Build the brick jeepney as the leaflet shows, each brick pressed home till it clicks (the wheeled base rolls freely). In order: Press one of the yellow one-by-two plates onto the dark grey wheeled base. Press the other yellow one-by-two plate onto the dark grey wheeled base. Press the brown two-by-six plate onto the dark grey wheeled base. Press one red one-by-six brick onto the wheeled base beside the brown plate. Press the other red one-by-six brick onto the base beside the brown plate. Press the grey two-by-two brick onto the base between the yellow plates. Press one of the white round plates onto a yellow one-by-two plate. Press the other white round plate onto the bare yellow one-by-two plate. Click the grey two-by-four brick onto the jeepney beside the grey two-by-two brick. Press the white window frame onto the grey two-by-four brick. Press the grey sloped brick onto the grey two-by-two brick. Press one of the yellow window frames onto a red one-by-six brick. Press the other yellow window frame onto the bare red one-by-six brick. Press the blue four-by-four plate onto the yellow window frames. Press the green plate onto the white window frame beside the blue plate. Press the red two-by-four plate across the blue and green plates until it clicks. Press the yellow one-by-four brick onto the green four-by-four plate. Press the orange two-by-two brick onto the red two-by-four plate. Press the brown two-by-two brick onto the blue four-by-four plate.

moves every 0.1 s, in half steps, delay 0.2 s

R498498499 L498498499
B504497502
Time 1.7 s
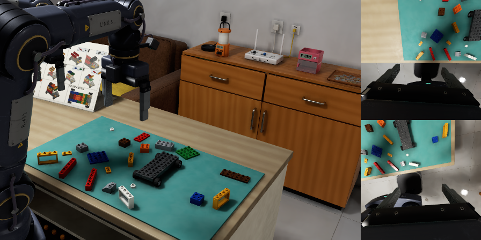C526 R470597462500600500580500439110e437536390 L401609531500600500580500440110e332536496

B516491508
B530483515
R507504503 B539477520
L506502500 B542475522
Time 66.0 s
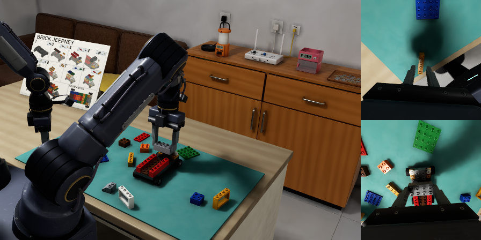C526 R491659527495599491587500451063e491563463 L395662525500600500529500404028e352539511

hold
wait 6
R499504497
R499510497
R499512497
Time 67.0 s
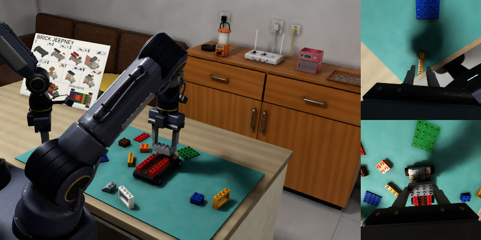C526 R491659527495599491587500451063e491563463 L395662525500600500529500404028e352539511

R500508500
R502502501
R503500503
R501502503503500499500
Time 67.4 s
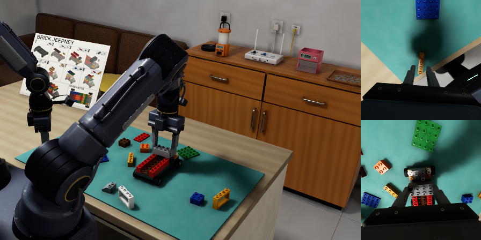C526 R491661527495599491587500451063e491564464 L395662525500600500529500404028e352539511

R500506500505500498500
R499510497511500494500
R499512497516500492500
R499512497
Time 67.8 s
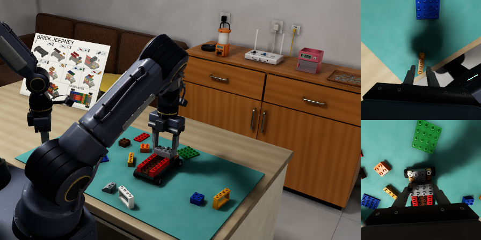C526 R492663527497600495587500451063e491563464 L395662525500600500529500404028e352539511

R499510497
R498506499
R496502500
R498506499
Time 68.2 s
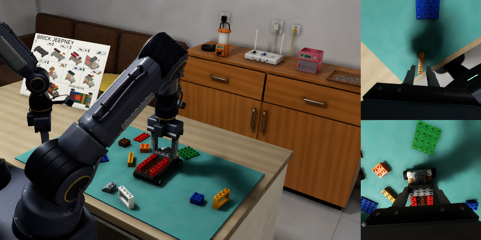C526 R492665527499600500587500451063e491562463 L395662525500600500529500404028e352539511

R498514499
R499520497500500500500
R497524497
R497524497
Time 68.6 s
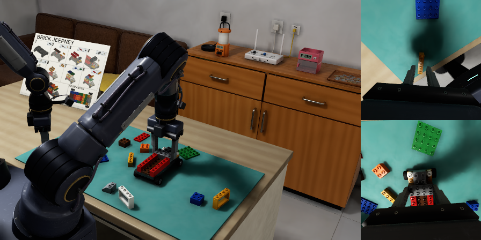C526 R492666528500600500587500451063e491563463 L394662525500600500529500404028e352538511

hold
R496520494
hold
R496520494499500502510
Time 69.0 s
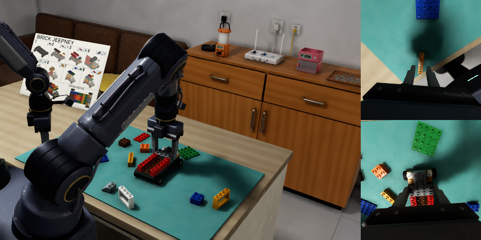C526 R492666528500600500587500451063e491563464 L395662525500600500529500404028e352539511

R495512496499500502508
R495500496
R497494497
hold
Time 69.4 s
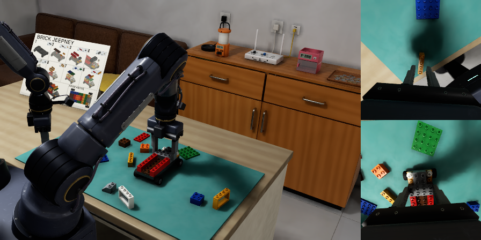C526 R492667527500600500587500451069e491563463 L395662525500600500529500404028e352539511

hold
hold
R499498497
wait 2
R499496497
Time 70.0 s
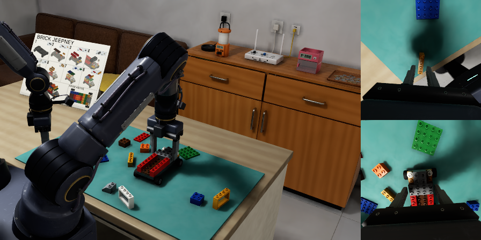C526 R492666527500600500587500451071e491562463 L395662525500600500529500404028e352539511

R497482497500498500500
R495468491500494500500
R487466475501484498500
R478470454500472500460
R466478432500456500460
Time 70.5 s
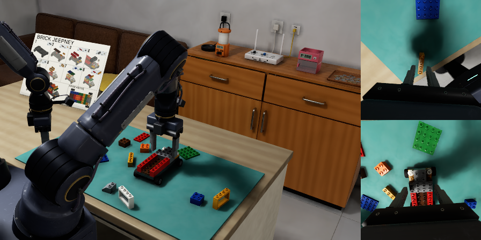C526 R491661526500600500589500454071e490559459 L395662525500600500529500404028e352538511

R456486412500442500460
R449492399500436500500
R446498391500430500467e494470426
R444506390499428502500
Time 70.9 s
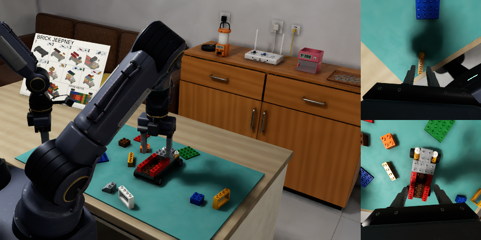C526 R483657511500600500599500488054e488551446 L395662525500600500529500404028e352539511

R447510393499430502500
R452512406500440500500
R461514423498450499500
R471514445497464501500
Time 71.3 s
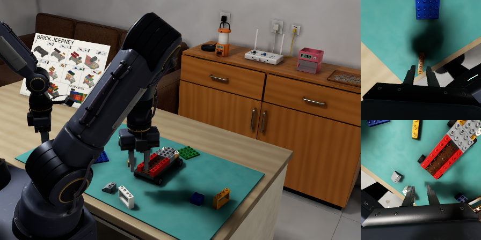C526 R472659487500600501592500539029e485545432 L395662525500600500529500404028e352539511

R483510467499480502500
R492506484500492500500
hold
hold
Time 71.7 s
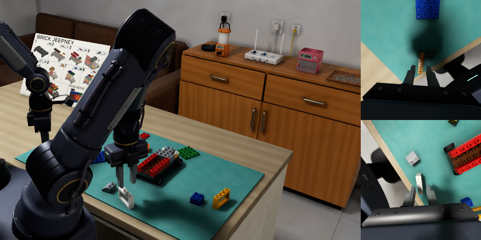C526 R467662477500600500581500559028e484544429 L395662525500600500529500404028e352539511

R498498499500500500500
hold
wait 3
R501524498
R501546498
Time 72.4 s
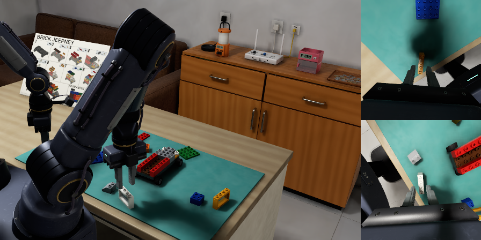C526 R467662477500600500580500560028e484544429 L395662525500600500529500404028e352539511

R498544499
R498524499500500500472
R499510497
hold
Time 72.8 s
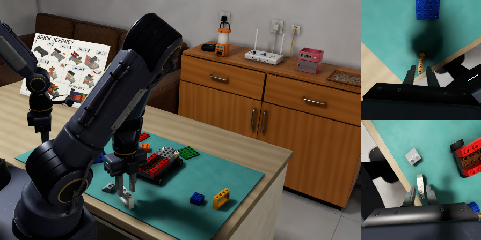C526 R467669477500600500580500560028e488547435 L395662525500600500529500404028e352539511

hold
R500500500
hold
hold
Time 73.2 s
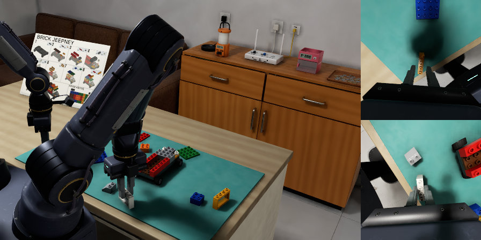C526 R467670477500600500580500560015e488548437 L395662525500600500529500404028e352539511

hold
hold
R503478508500498500500
R509456519500496500500
R516440535500490500500
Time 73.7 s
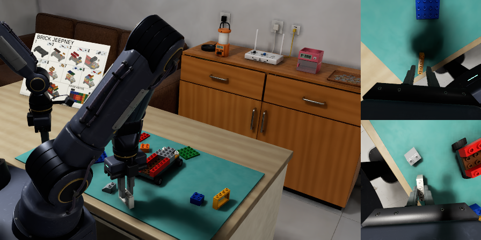C526 R467669478500600500580500560015e488548435 L395662525500600500529500404028e352539511

R526436552500486500500
R536436574500482500500
R544442588500478500500
R548460594500476500500e532530537
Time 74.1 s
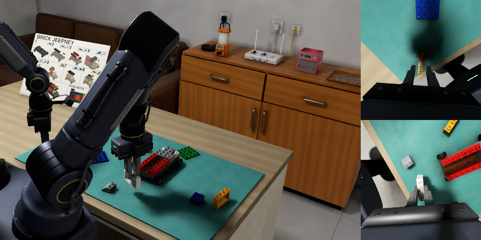C526 R472657487500600500575500566015e486546431 L395662525500600500529500404028e352539511

R549476596503476499500
R549494596503476499500
R547506591501478498500
R540514580501480498500
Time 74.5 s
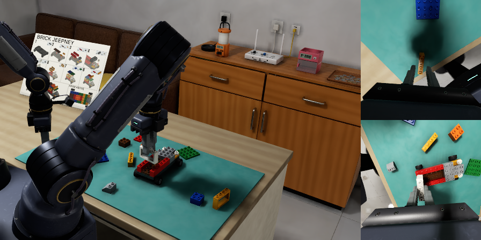C526 R482650507499600500562501578015e492551438 L395662525500600500529500404028e352539511

R532518563503484499500
R522518542503490499500
R512516524501494498500
R504510510
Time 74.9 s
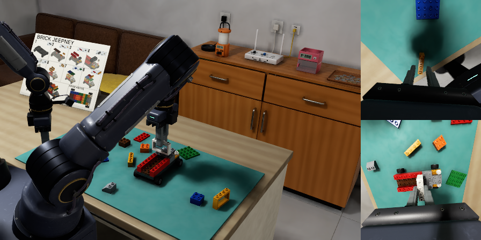C526 R491653524499600500550500586015e497562453 L395662525500600500529500404028e352539511

hold
hold
hold
hold
hold
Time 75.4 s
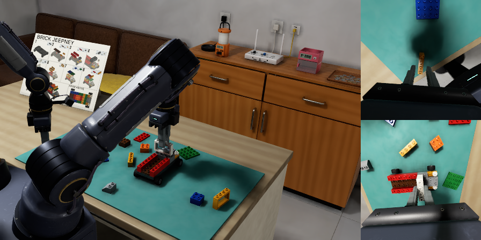C526 R491655526500600500549500587015e498563455 L395662525500600500529500404028e352539511

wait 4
R499506497499500502500
R498512499497498503500
R497510501
R495502502
R496504498
